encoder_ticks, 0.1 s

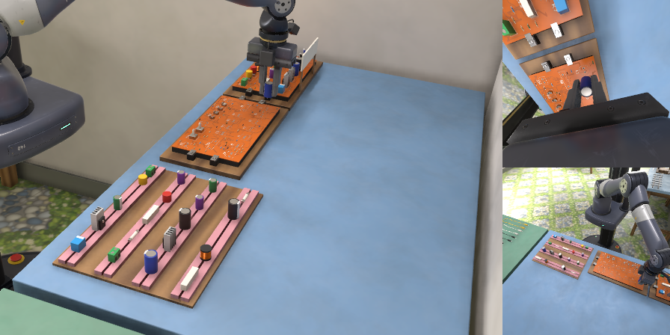R joints -51 67 42 0 72 130, 456 493 77, 0 -1 -100, 98 20 0, 21. Torso joints 514. Base. Camera 1107 -740 696, -41 75 -52, 85 52 6
1465,2807,2521,2043,2867,3527,21,514,0,0,2048

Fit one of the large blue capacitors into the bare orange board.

1458,2823,2510,2045,2860,3533,0,514,0,0,2048
